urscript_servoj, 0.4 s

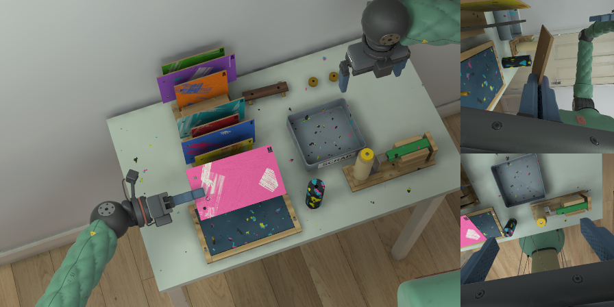R joints 101 40 -78 117 -74 103 -101, 634 -92 362, 0 0 -100, 0 -100 0, 110. L joints 75 84 -96 119 -5 51 -39, 577 315 156, 4 -99 -9, -34 -10 93, 2. Torso joints 614. Base. Camera -30 371 1708, 40 -9 -91, -30 -95 -4
servoj([1.7612, 0.7016, -1.3642, 2.0349, -1.2929, 1.7936, -1.7621]) # right
rq_move(0) # right
servoj([1.3141, 1.4643, -1.6754, 2.0776, -0.0819, 0.8863, -0.6723]) # left
rq_move(249) # left
set_torso([0.614])
set_base([0.000, 0.000, 0.0000])

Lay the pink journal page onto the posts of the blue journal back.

servoj([1.7609, 0.7013, -1.3645, 2.0339, -1.2934, 1.7937, -1.7629]) # right
servoj([1.2832, 1.4905, -1.7225, 2.1172, -0.2003, 0.8427, -0.3945]) # left
rq_move(254) # left
set_base([0.000, 0.000, -0.0002])
